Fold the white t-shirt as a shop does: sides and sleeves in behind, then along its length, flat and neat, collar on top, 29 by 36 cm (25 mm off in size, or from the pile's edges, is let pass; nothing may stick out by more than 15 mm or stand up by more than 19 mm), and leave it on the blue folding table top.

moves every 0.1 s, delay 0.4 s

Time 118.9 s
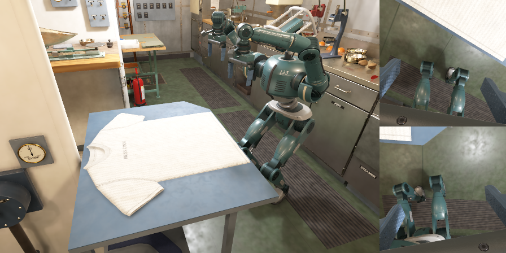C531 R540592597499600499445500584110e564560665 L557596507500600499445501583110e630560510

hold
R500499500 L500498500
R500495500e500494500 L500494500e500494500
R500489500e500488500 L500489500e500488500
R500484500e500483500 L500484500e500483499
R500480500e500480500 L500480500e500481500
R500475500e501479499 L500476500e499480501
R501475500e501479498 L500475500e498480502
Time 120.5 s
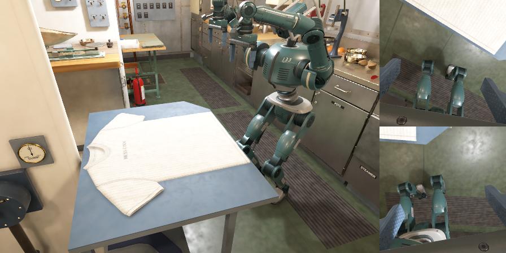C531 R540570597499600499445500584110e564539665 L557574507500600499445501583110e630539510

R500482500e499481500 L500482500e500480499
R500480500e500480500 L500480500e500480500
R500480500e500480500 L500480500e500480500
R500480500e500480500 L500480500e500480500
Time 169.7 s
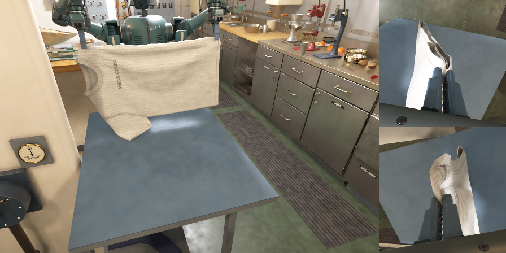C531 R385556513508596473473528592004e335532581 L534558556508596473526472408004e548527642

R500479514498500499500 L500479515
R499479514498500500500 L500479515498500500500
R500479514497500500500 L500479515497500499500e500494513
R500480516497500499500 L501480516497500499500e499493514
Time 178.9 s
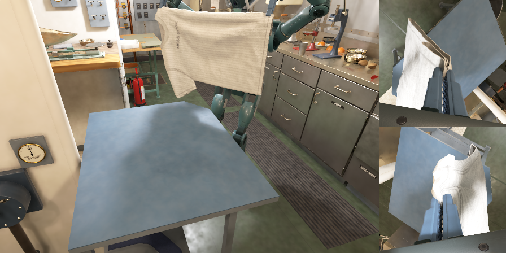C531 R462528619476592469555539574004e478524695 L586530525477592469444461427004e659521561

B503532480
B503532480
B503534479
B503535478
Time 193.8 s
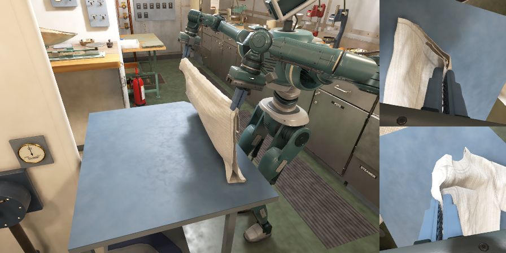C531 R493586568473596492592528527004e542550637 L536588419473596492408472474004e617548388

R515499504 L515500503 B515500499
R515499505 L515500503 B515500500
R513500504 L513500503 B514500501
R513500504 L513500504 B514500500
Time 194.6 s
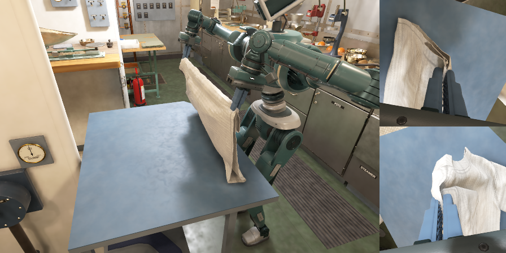C531 R493586568473596492592528527004e536556638 L536588419473596493408472474004e612555384

R511500504 L511500503 B511500500
R510500503 L511500502 B510500500
R510499503 L510500502 B510500500
R510499503 L509500502 B510500500
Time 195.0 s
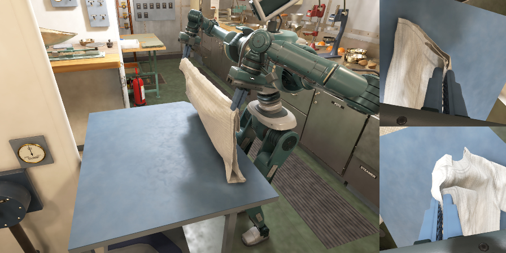C531 R493586568473596492592528527004e534558639 L536588419473596493408472474004e610558382

R508500502 L508500502 B509500500
R507500502 L508500502 B508500500
R507500502 L508500502 B507500500
R507500502 L507500502 B506500500
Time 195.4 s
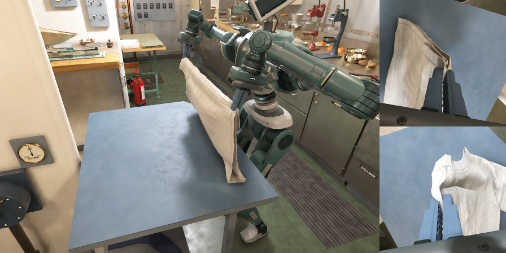C531 R493586568473596492592528527004e532560639 L536588419473596493408472474004e608561381

R506500502 L506500501 B506500500
R505500502 L505500501 B506500500
R504500501 L504500501 B505500500
R504500501 L503500501 B504500500
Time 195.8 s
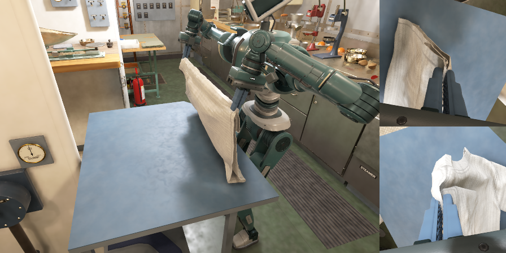C531 R493586568473596492592528527004e530561638 L536588419473596493408472474004e607563381

R503499501 L503500501 B503500500
R502499501 L503500501
B501500500
hold
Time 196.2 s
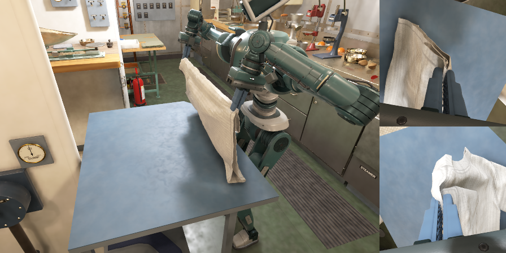C531 R493586568474596492592528527004e529562638 L536588419473596493407472474004e606564380

R501500500
hold
hold
hold
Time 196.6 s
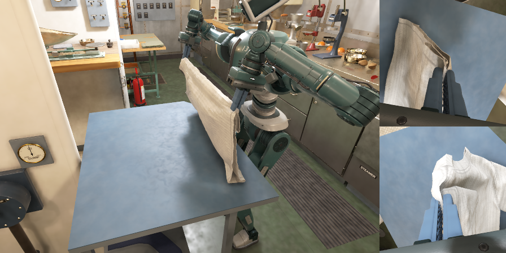C531 R493586568474596492592528527004e529562638 L536588419473596493408472474004e606565380

hold
R500500500
hold
hold
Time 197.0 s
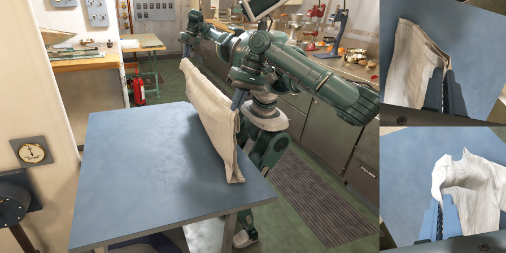C531 R493586568474596492592528527004e529562638 L536588419473596493407472474004e606564380

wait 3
R498501500 L498501499
R495503499 L495503499
R492505498 L492505498
R489507497 L490506497
R487508496 L488507496500500499500
R486509496500500499500 L486509495
R485509496 L485510495
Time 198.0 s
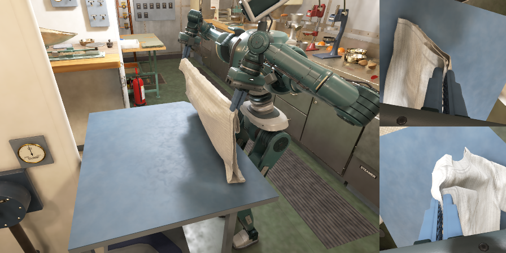C531 R492587568474596492592528527004e528562638 L535589418473596493407472474004e605564380

R485509496 L485509496
R486510496 L486509496500500499500
R486510496500500500500 L486509496
R486510496 L486510496
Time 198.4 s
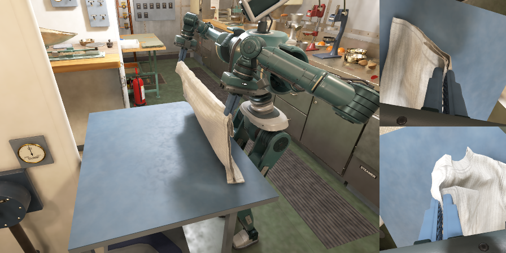C531 R486591566475596492593526527004e525561637 L529593416474596493407474474004e602562379

R486510496500500499500 L485510496
R486510496 L486510496
R486510497 L486510496500500499500
R486511497501500500500 L487510496
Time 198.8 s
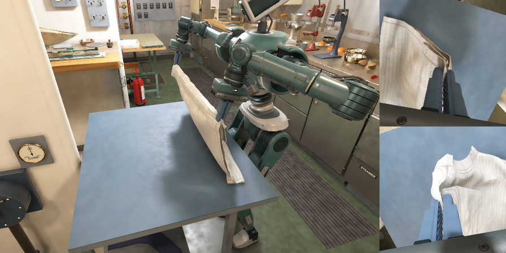C531 R480595564475597492593526527004e522559635 L523597415475597493407474473004e598559379

R486511496 L487510496
R487510496500500499500 L486510496500500499500
R487511497 L486511497
R486511497 L487511496e490493501
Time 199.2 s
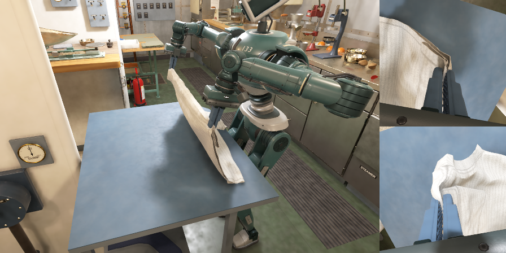C531 R473600562476597493593525527004e518558633 L516602413476597493407475473004e594557379

R487511496 L487511496
R488511496500500499500e491495493 L487511497500500499500
R487512497 L487512497
R487512497 L487511496
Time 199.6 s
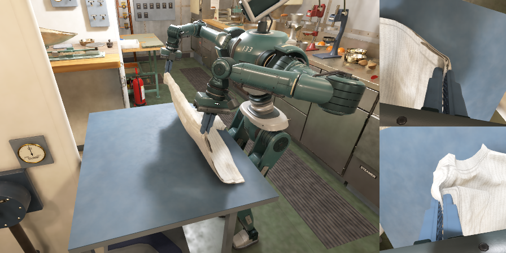C531 R467605560477597493593524527004e514558630 L510607411477597493407476473004e589555379

R488512497501500499500 L488511496501501499500
R487512496 L488512497
R487512496 L487513497
R488512497 L487512496500500499500
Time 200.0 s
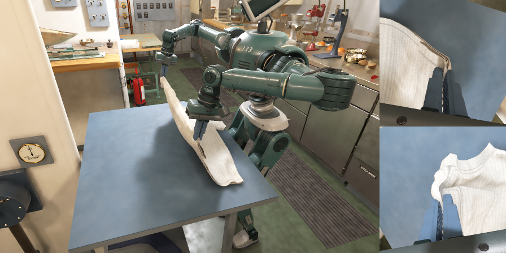C531 R461611559478597493593523527004e510556627 L504612409478597493406477473004e583553379

R488512497500501499500 L487511497
R487512497 L487512497
R487512497 L487513496500500499500
R487512497 L488512496
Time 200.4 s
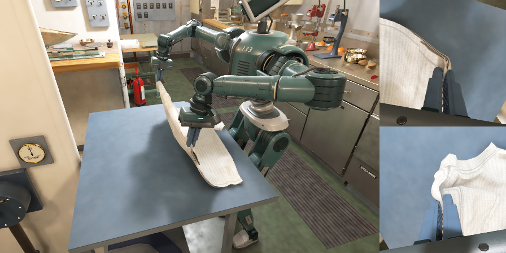C531 R456616557479598494594521528004e506556624 L499618408480598494406479473004e577553380

R487512497500500499500 L488512497
R488513497 L487512497
R488512496 L487512497500500499500
R487512496501500500500 L487512497
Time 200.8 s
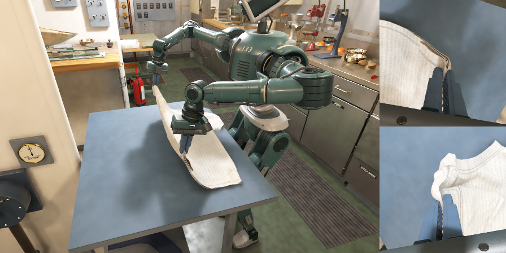C531 R450622555481598494594520527004e501557620 L493623406481598494406480473004e571553381

R487512497501500499500 L488512497501500499500e485500505
R488512497 L487512496
R487512497 L487512496500500499500
R487512497500500500500e492501490 L487512497
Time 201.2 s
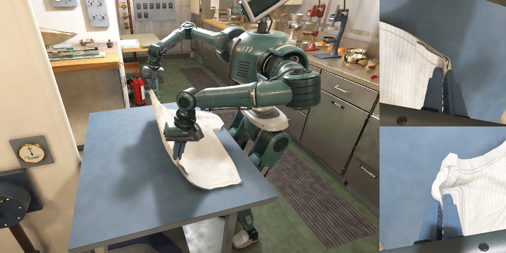C531 R444627554482598494594519527004e497558616 L488629404482598494406481473004e565554382

R487511497500500499500 L487511497
R487511496 L487511496500501499500
R486512496 L487512496
R486511496500500500500 L487512497500500499500
